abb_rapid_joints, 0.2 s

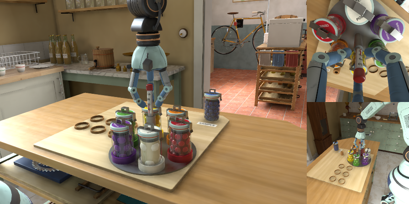R joints 21 17 112 4 46 -114, 415 -154 164, 2 2 -100, -1 100 2, 32, tips 0 -24 147, 21 12 147, -21 12 146. Torso joints 318. Base. Camera -143 -511 366, 81 51 -30, 52 -85 -4
MoveAbsJ [21.3,16.8,112.2,4.0,46.5,-114.3], vmax, fine, tool0;
g_MoveTo 31.7;
Set_thumb [0.0,-23.8,146.6];
Set_index [20.6,11.8,146.7];
Set_middle [-20.7,12.3,146.3];
Set_torso [318.3];
Set_base [0.0,0.0,0.0];

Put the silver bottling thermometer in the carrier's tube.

MoveAbsJ [21.4,14.6,110.8,3.8,50.1,-114.0], vmax, fine, tool0;
g_MoveTo 67.7;
Set_thumb [0.0,-47.8,146.6];
Set_index [41.6,23.8,146.7];
Set_middle [-40.8,24.3,146.3];
Set_base [0.1,0.0,0.0];
